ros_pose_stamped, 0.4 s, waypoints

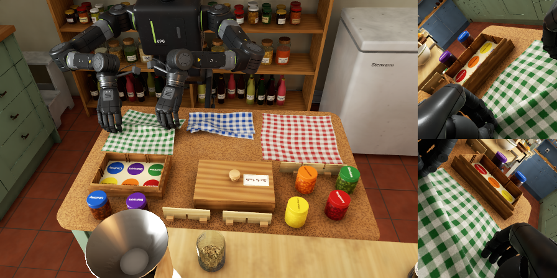R 609 -98 880, 4 1 -100, 98 21 4, 32, tips 15 23 124, 21 70 125, 4 70 125, -13 71 122, -28 73 109. L 629 88 911, 1 0 -100, -96 29 -1, 0, tips 16 -49 119, 22 -53 125, 4 -52 124, -13 -48 122, -28 -50 109. Base. Camera 1470 339 1590, -75 -10 -66, -10 99 -3
right_pose: {position: {x: 0.6087, y: -0.0978, z: 0.8801}, orientation: {x: 0.630, y: 0.777, z: 0.014, w: 0.012}}
right_gripper: {position: 0.0321}
right_thumb: {thumb_x: 0.0149, thumb_y: 0.0229, thumb_z: 0.1244}
right_index: {index_x: 0.0209, index_y: 0.0700, index_z: 0.1252}
right_middle: {middle_x: 0.0039, middle_y: 0.0699, middle_z: 0.1253}
right_ring: {ring_x: -0.0125, ring_y: 0.0708, ring_z: 0.1216}
right_little: {little_x: -0.0276, little_y: 0.0729, little_z: 0.1089}
left_pose: {position: {x: 0.6289, y: 0.0881, z: 0.9107}, orientation: {x: -0.597, y: 0.802, z: -0.002, w: 0.002}}
left_gripper: {position: 0.0000}
left_thumb: {thumb_x: 0.0159, thumb_y: -0.0492, thumb_z: 0.1195}
left_index: {index_x: 0.0222, index_y: -0.0533, index_z: 0.1251}
left_middle: {middle_x: 0.0041, middle_y: -0.0517, middle_z: 0.1240}
left_ring: {ring_x: -0.0126, ring_y: -0.0479, ring_z: 0.1219}
left_little: {little_x: -0.0276, little_y: -0.0505, little_z: 0.1095}
base: {forward: 0.0000, left: 0.0000, turn_left: 0.000}

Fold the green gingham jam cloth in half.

right_pose: {position: {x: 0.6093, y: -0.0978, z: 0.8729}, orientation: {x: 0.630, y: 0.777, z: 0.013, w: 0.012}}
right_gripper: {position: 0.0320}
right_thumb: {thumb_x: 0.0155, thumb_y: 0.0235, thumb_z: 0.1246}
right_index: {index_x: 0.0208, index_y: 0.0700, index_z: 0.1252}
right_middle: {middle_x: 0.0039, middle_y: 0.0691, middle_z: 0.1248}
right_ring: {ring_x: -0.0125, ring_y: 0.0710, ring_z: 0.1217}
right_little: {little_x: -0.0276, little_y: 0.0732, little_z: 0.1087}
left_pose: {position: {x: 0.6287, y: 0.0881, z: 0.9107}, orientation: {x: -0.597, y: 0.802, z: -0.002, w: 0.002}}
left_gripper: {position: 0.0004}
left_thumb: {thumb_x: 0.0181, thumb_y: -0.0645, thumb_z: 0.1111}
left_index: {index_x: 0.0201, index_y: -0.0386, index_z: 0.1180}
left_middle: {middle_x: 0.0047, middle_y: -0.0457, middle_z: 0.1209}
left_ring: {ring_x: -0.0126, ring_y: -0.0478, ring_z: 0.1219}
left_little: {little_x: -0.0276, little_y: -0.0504, little_z: 0.1095}
base: {forward: 0.0000, left: 0.0001, turn_left: 0.000}
